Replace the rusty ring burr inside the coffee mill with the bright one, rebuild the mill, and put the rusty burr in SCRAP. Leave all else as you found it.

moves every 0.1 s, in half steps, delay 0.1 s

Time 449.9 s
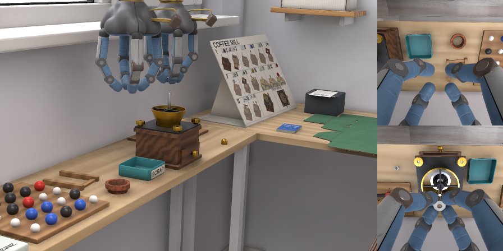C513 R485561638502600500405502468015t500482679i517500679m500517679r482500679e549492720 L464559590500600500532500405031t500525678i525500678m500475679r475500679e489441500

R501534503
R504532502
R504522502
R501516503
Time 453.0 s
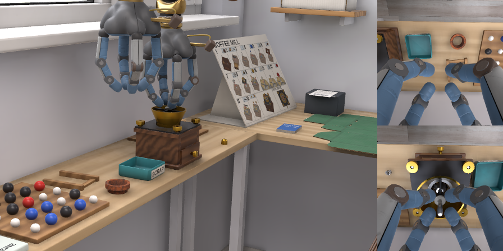C513 R485571638501600500405501468028t500476679i524500679m500524679r476500679e551494718 L464559590500600500532500405031t500525678i525500678m500475679r475500679e489441500

R517458521t500504498i494500497m500494497r506500497
R529480542t500501500i499500500m500499500r501500500
R538514557502500501500t500502499i496500498m500496498r504500498e540508543
R539544562t500502499i497500498m500496498r503500498e549514542
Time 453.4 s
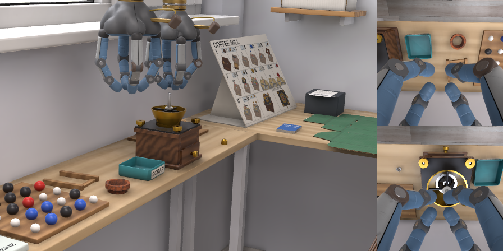C513 R490567646501600500405501468023t500478678i521500678m500521678r479500678e557495726 L464559590500600500532500405031t500525678i525500678m500475679r475500679e489441500

R539558562500500500500t500499501i501500501m500501501r499500501e554518536
R538562557i503500502 L502498501
R537566554
R535568554
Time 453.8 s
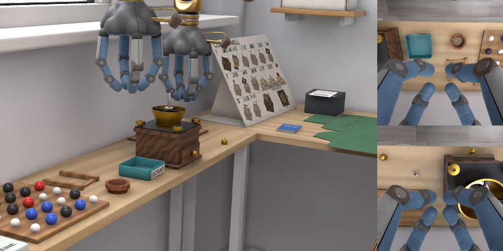C513 R498581659501600500405500468024t500478679i522500679m500521679r478500679e570499734 L464559590500600500532500405031t500525678i525500678m500475679r475500679e489441500

R532568550501500503500e544514518
R530568545e537510515
R523560535
R516546523
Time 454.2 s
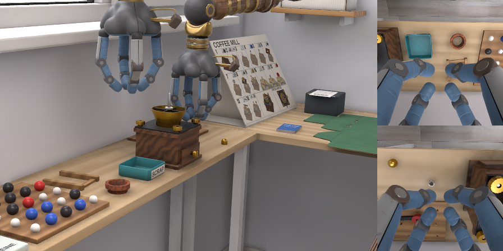C513 R503597669499600500405500468025t500477679i522500679m500522679r478500679e579502737 L464559590500600500532500405031t500525678i525500678m500475679r475500679e489441500

R508526510
R505508503
hold
hold
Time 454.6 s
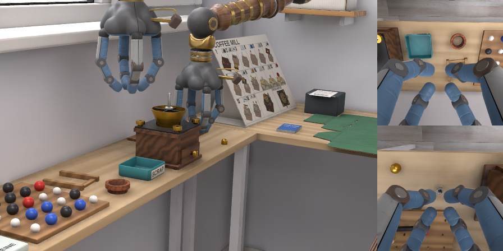C513 R504600670500600500405500468025t500477679i522500679m500522679r478500679e581503737 L464559590500600500532500405031t500525678i525500678m500475679r475500679e489441500

R502518501500498500500
R502536501
R504538500
R504530500
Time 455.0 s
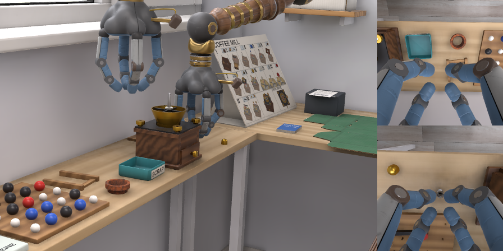C513 R505607671500600500406500467025t500477679i522500679m500522679r478500679e581505735 L464559590500600500532500405031t500525678i525500678m500475679r475500679e489441500

R503526499
R502524501
R502516501
hold
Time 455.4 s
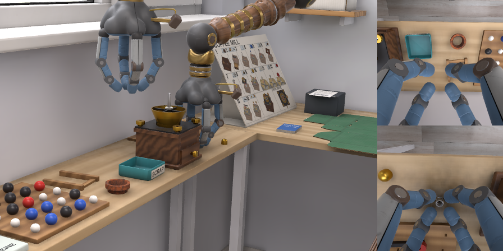C513 R505612670500600500406500467025t500477679i522500679m500522679r478500679e581507733 L464559590500600500532500405031t500525678i525500678m500475679r475500679e489441500

hold
Rt500505500i495500500m500495500r505500500
hold
Rt500505500i495500500m500495500r505500500
R504500502t500505500i495500500m500494500r505500500
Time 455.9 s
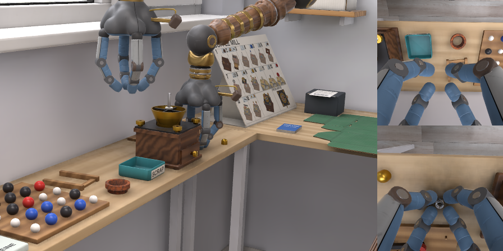C513 R504612670500600500406500467016t500482679i518500679m500518679r482500679e581507733 L464559590500600500532500405031t500525678i525500678m500475679r475500679e489441500

Rt500505500i495500500m500495500r505500500
Rt500505500i495500500m500494500r505500500
Rt500502499i498500499m500497499r502500499
Rt500505496i492500495m500492495r508500495
